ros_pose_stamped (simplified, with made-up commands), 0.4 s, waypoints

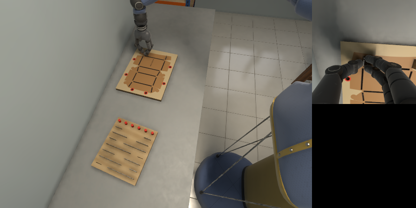R 815 -627 43, 1 1 -100, -100 9 -1, 3, tips 0 -14 176, 15 12 177, -15 12 178. Base. Camera 495 257 904, 14 -48 -86, -97 -22 -4
pose: {position: {x: 0.8146, y: -0.6266, z: 0.0434}, orientation: {x: -0.673, y: 0.740, z: 0.000, w: 0.005}}
gripper: {position: 0.0033}
thumb: {thumb_x: 0.0000, thumb_y: -0.0140, thumb_z: 0.1763}
index: {index_x: 0.0152, index_y: 0.0121, index_z: 0.1775}
middle: {middle_x: -0.0152, middle_y: 0.0116, middle_z: 0.1780}
base: {forward: 0.0000, left: 0.0000, turn_left: 0.000}

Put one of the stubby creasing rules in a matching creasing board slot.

pose: {position: {x: 0.8151, y: -0.6233, z: 0.0658}, orientation: {x: -0.673, y: 0.740, z: 0.000, w: 0.005}}
gripper: {position: 0.0104}
thumb: {thumb_x: 0.0000, thumb_y: -0.0158, thumb_z: 0.1763}
index: {index_x: 0.0152, index_y: 0.0154, index_z: 0.1775}
middle: {middle_x: -0.0152, middle_y: 0.0152, middle_z: 0.1781}
